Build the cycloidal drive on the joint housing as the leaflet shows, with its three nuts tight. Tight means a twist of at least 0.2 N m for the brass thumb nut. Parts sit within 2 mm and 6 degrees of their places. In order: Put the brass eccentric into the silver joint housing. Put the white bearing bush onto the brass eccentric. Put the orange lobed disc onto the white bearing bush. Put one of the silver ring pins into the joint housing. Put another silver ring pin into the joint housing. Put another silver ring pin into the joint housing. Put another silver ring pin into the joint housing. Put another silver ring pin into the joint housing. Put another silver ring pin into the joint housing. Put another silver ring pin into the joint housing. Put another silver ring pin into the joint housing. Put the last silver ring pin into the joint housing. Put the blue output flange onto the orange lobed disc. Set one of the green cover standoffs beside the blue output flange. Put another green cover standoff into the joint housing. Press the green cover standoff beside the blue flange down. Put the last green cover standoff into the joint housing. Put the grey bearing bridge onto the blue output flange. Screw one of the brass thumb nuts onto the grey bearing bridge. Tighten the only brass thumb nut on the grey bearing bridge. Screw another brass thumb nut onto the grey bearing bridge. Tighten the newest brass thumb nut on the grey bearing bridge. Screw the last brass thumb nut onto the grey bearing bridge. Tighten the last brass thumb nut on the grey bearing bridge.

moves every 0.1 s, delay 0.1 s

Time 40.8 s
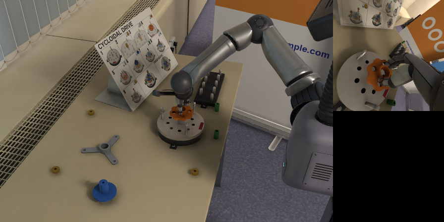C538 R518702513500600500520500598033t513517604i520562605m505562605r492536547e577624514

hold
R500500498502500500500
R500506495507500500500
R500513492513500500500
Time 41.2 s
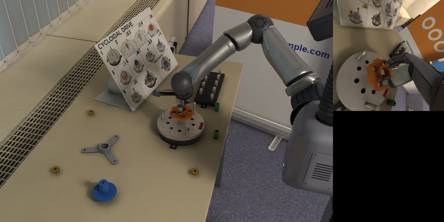C538 R518702513500600501520499598033t513517604i520562605m505562605r492536547e576624513

R500514492512500500500
R500511495
R501506499502501500500
R501503502
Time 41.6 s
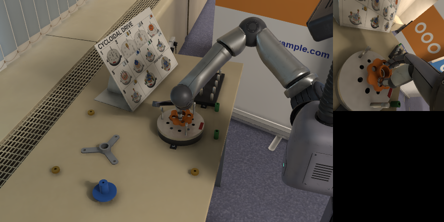C538 R518707511500599513520487597033t513517604i520562605m505562605r492536547e570625509

R501500502
R501500501499500500500
R501499502493500501500
R501500503488500502500
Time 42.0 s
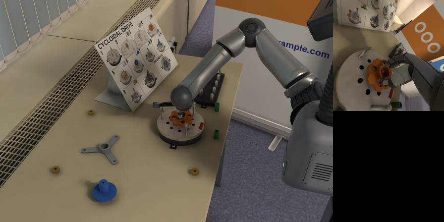C538 R519707512500599510521490597033t513517604i520562605m505562605r492536547e571626511

R501500502489500502500
hold
R500500498
hold
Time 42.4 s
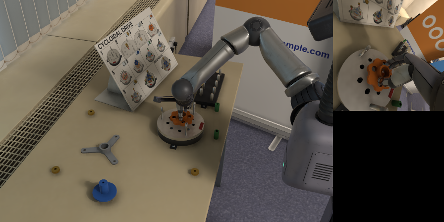C538 R519708513499600501521500598033t513517604i520562605m505562605r492536547e575627514

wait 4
R501499498
hold
hold
hold
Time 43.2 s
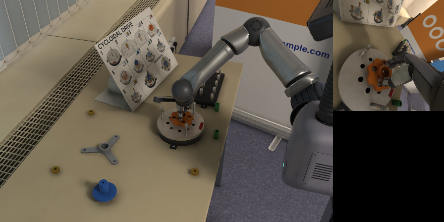C538 R519708512499600501521500598033t513517604i520562605m505562605r492536547e575627514

R500503499
R500507499
R500510499
R501510499
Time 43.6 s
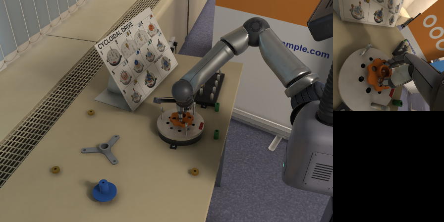C538 R519709512499600501521500598033t513517604i520562605m505562605r492536547e574628513

R501507498
hold
hold
hold
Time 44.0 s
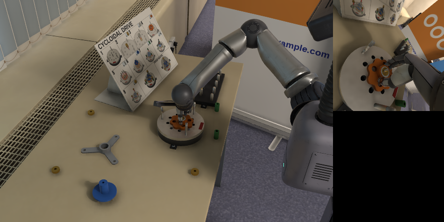C538 R519712512499600501521499598033t513517604i520562605m505562605r492536547e573628513

R500499499t501505499i500497499m500497499
Rt499500500i500499500m500499500
Rt500498500i500502500m500502500
R500497499t500498500i500503500m500503500
R501489499t500497500i500504500m500504500
R501479500t500495500i500505500m500505500r500499502
R504469503500502500500r500499504
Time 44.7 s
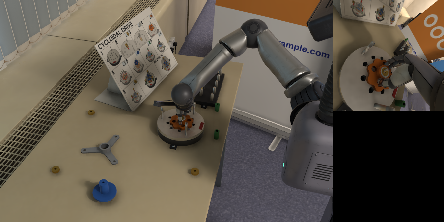C538 R519710512499600501521500598039t512513605i520565605m505565605r492536547e574627513

R507464507500505500500t500506500i500495500m500495500r500498508
R513467516500510500500t500506500i500492500m500491500
R520473525500515500500m500493500r500499505
R529484536500522499500t500505500i500494500m500495500
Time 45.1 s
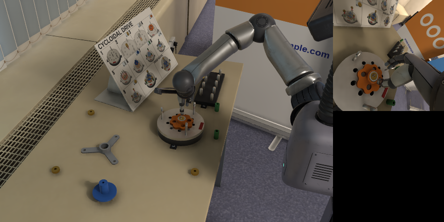C538 R522698516498600501529500596033t512516605i520562606m505561605r492534554e582623516

R535492545500527499500t500504500m500497500
R540501551500530499500t500504500
R541507553500532499500i500497499m500498499
R541511552500531499500t501507498i499496499m500496499r500500498
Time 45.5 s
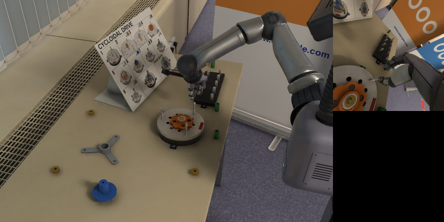C538 R536697535499600500563500578025t513520605i520557605m505558605r492534556e592626522

R538514548500529499500t500501500i499500500m501500500r500501500e521520514
R533516541500525499500i500501500r500500501
R527518533501520500500m500502501r500500501
R518519522501514500500
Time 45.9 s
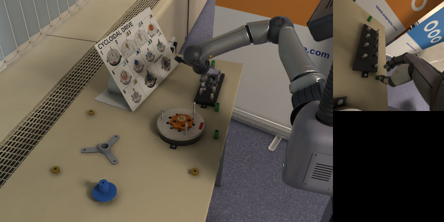C538 R547702550500600499583500556022t513522604i519556605m506557605r492534556e598633526

R511518513501508500500
R505512505
hold
hold
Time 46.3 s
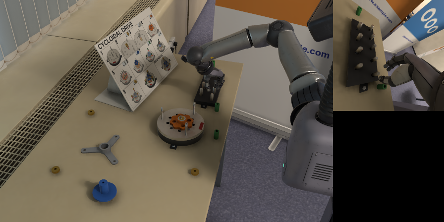C538 R551707555500600500588500548023t513521605i520557605m505558606r492534556e598635527

hold
R499507499
R498514499
R498519498
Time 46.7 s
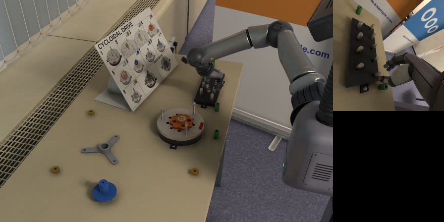C538 R551710555500600500588500548023t513521605i520557605m505558606r492534556e597636527

R499518498
R500512499
R500506499
hold
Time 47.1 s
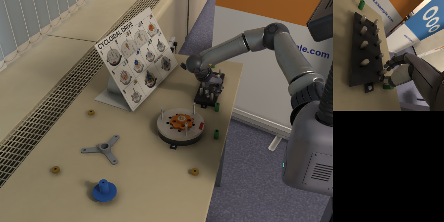C538 R551715554500600500588500548023t513521605i520557605m505558606r492534556e595638527

hold
hold
Rt500506500i500496501m500494500
hold
Rt500506500i500496500m500494500
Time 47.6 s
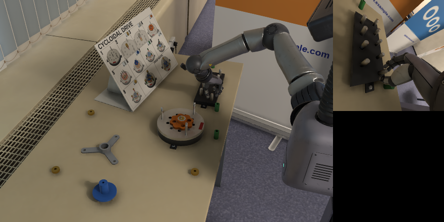C538 R551715554500600500588500548017t513525605i520554606m505554606r492534556e595638527

Rt500505500i500493500m500494500
Rt500505500i500493500m500494500
Rt500505500i500494500m500494500
Rt500502500i500494500m500494500
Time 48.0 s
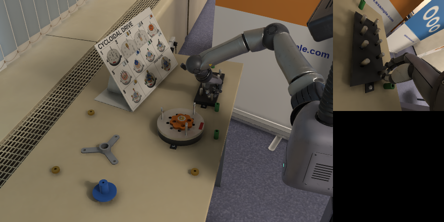C538 R551715554500600500588500548006t513529605i520548606m505547606r492534556e595638527

Rt500504499i499496499m500498499
Rt501509497i499495498m500497498r500500498
Rt501508497m500499498
Rr500500497
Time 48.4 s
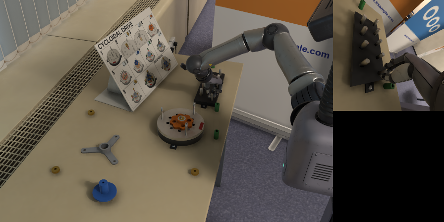C538 R551715554500600500588500548005t513530605i520548606m505546606r492534554e595638527

hold
R500494499r500500498
R500485499m500497498r500500498
R498478497r500500498
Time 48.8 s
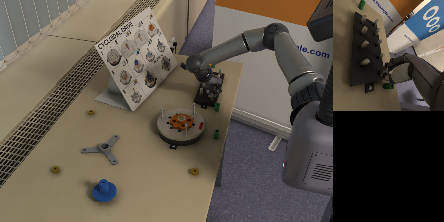C538 R550712554500600500588500548005t513530604i521548606m505547605r492534551e595637527

R495474493m500497499r500501498
R486475486500498500500
R477477477500496499500t501507498i498495498r500501499
R468480468500494499500r500501499
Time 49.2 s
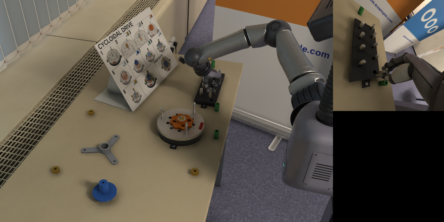C538 R545704549500600500586500550005t513530604i520548606m505546605r492535550e594633525

R462484462500494500500
R458487459500493500500i499494498r500501499
R457488457500493500500
R456489457500493500500t501508498r500500499
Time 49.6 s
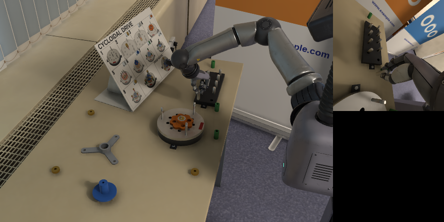C538 R532700537501600501582499557005t513530604i520548606m505546605r492536549e582629519

R456489457499493500500
R457491457499493500500
R459493458500493501500
R463499462500494501500
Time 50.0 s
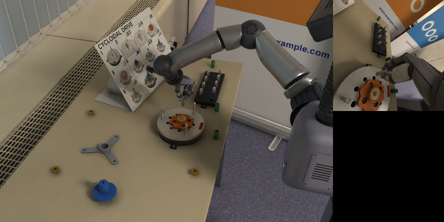C538 R516697522501600500577499564004t513530605i520548606m505546605r492536548e568628509

R468505468500494501500
R476511476
R486515484500497500500
R493514491
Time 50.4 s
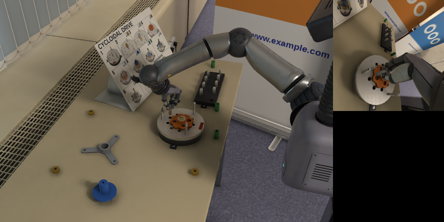C538 R507700512501600500574499568004t513530605i520548606m505546605r492536548e559632502

hold
hold
hold
hold
R500500499
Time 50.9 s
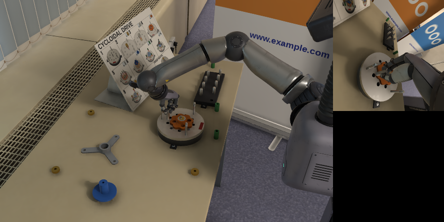C538 R506703512500600500573500568004t513530605i520548606m505546605r492536548e558633502

R500502498
R500505498
R500507498
R501507499
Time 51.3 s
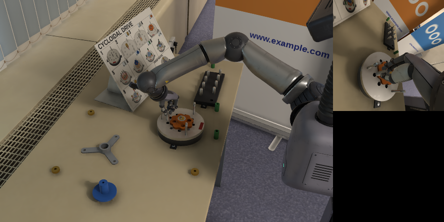C538 R506704511500600500573500568004t513530605i520548606m505546605r492536548e558634501

R501507499
R501506499
R501505499
R501503499
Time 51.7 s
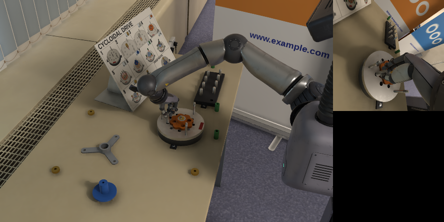C538 R506707512501600500573500568004t513530605i520548606m505546605r492536548e557635501

R501503498
hold
hold
hold
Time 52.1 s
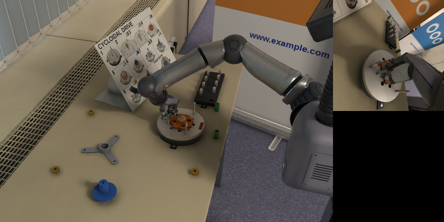C538 R506708511500600500573500568004t513530605i520548606m505546605r492536548e557636501

R500501499
R500503499
R501504499
R501504499t502508498i498493498r500500499
R501503499
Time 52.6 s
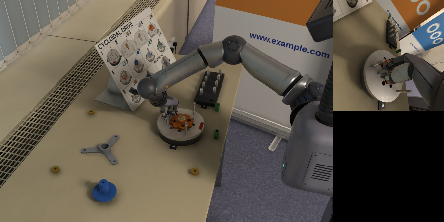C538 R506710511501600500573499568004t513530605i520548606m505546605r492536548e557636501

Rt502506498i499495498m500498499
R500499499t500502499i500498499m500499499r500500501
R500497499t500499500i500501500m500501500r500500501
R500489499t500498500i500502500m500503500
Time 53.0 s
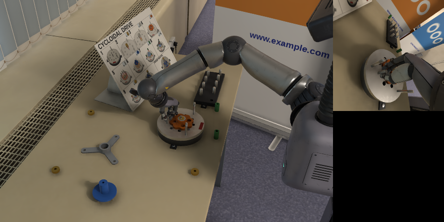C538 R506710511501600500573499568006t513529605i521548606m505547605r492536548e557637501

R501481499t500497500i500504500m500504500
R504478502t500496500i500504500m500505500
R508480508i500504500m500504500r500499502
R513487518500501500500t500495500i499506499m500507500r500499504
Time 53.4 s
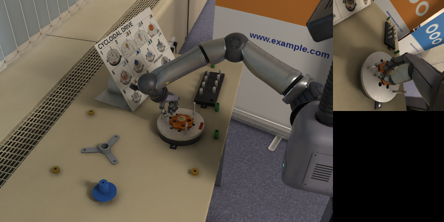C538 R507704513500600500573500568014t513525605i521553606m505552605r492535549e559633502

R519493527r500498505
R526499537500502500500r500499505
R531502544500502501500
R534504548500503501500r500500502
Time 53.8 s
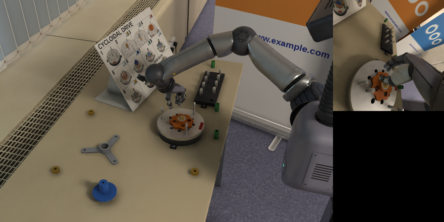C538 R515703525500600500574500567022t513522605i520557605m505557605r492534554e567631510

R535505549
R534505550500503500500
R534505550
R534505549500502500500
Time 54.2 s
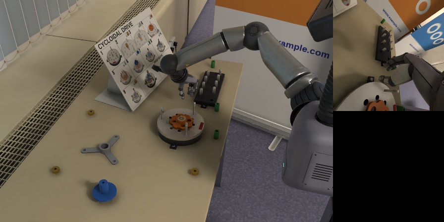C538 R527705543499600499577501564023t513522605i520557605m505557605r492534555e578633519

R534505547501502500500
R530506543501502500500
R525507536501502500500
R518511526
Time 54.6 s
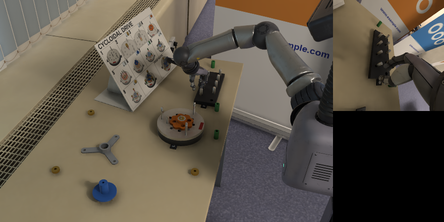C538 R538707560499600500578501563023t513522605i520557605m505557605r492534555e587635524

R512515517
R506519508
R503519503
R501513500
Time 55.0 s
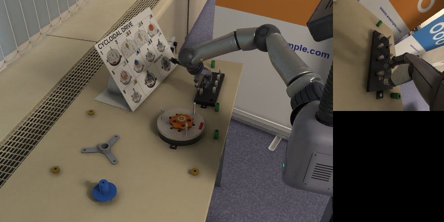C538 R541714564499600500578501562023t513522605i520557605m505557605r492534555e587638525

R500506499500501500500
hold
hold
hold
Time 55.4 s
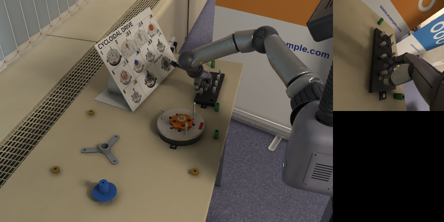C538 R541715564499600500579501561023t513522605i520557605m505557605r492534555e586639525

R500498498
R499498497t500505500i500497500m500496500
Rt500506500i500496500m500495500
Rm500495500
Rt500505500i500496500m500495500
Rt500505500i500496500m500495500
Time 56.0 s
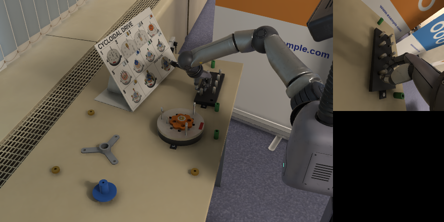C538 R540715564499600500579501561013t513527605i520554605m505552605r492534555e586639525

Rt500505500i500496500m500495500
Rt500505500i500496500m500495500
Rt500501500i500499500m500499500
Rt500505498i500498499m500498499
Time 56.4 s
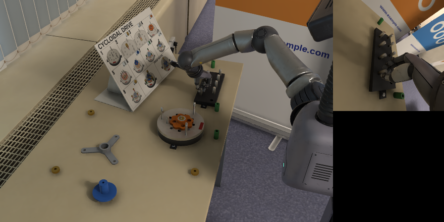C538 R540715564499600500579501561006t513530605i520550606m506548606r492534555e586639525

Rt501509497i499497499m499497498r500500498
hold
Rt501509497i499495499m500496498r500500497
R500497498
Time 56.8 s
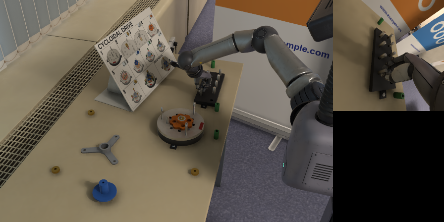C538 R540715564499600500579501561004t513532604i520551606m505547605r492534553e586639525

R500489499t500507498i499494498r500500498
R500481498r500500498
R497476492
R493476484r500500498
